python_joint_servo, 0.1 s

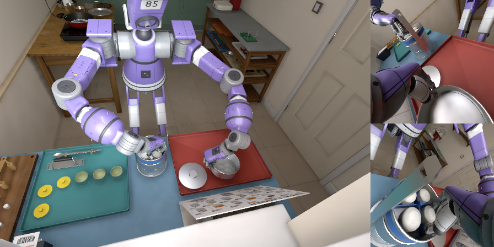R joints 109 25 -100 76 132 -61 -105, 499 11 131, 14 25 -96, -69 72 8, 27, tips 15 18 124, 15 76 125, 6 44 73, -10 40 66. L joints 104 42 -96 58 118 -71 -94, 553 267 76, 4 17 -98, 20 96 18, 0, tips 16 -40 124, 21 -53 126, 5 -52 124, -12 -46 121. Torso joints 417. Base. Camera 990 -51 879, -65 22 -73, 22 97 10
right.servo_j([1.903, 0.445, -1.754, 1.322, 2.304, -1.065, -1.839])
right.gripper.move(0.027)
right.move_thumb(0.015, 0.018, 0.124)
right.move_index(0.015, 0.076, 0.125)
right.move_middle(0.006, 0.044, 0.073)
right.move_ring(-0.010, 0.040, 0.066)
left.servo_j([1.811, 0.736, -1.682, 1.012, 2.059, -1.246, -1.648])
left.gripper.move(0.000)
left.move_thumb(0.016, -0.040, 0.124)
left.move_index(0.021, -0.053, 0.126)
left.move_middle(0.005, -0.052, 0.124)
left.move_ring(-0.012, -0.046, 0.121)
torso.move(0.417)
base.move(0.000, 0.000, 0.000)

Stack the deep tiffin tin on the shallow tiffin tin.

right.servo_j([1.905, 0.446, -1.754, 1.325, 2.304, -1.065, -1.837])
right.move_index(0.014, 0.076, 0.125)
left.servo_j([1.820, 0.737, -1.693, 1.019, 2.064, -1.243, -1.644])
left.move_thumb(0.020, -0.075, 0.104)
left.move_index(0.019, -0.030, 0.114)
left.move_middle(0.005, -0.043, 0.119)
left.move_ring(-0.012, -0.043, 0.119)
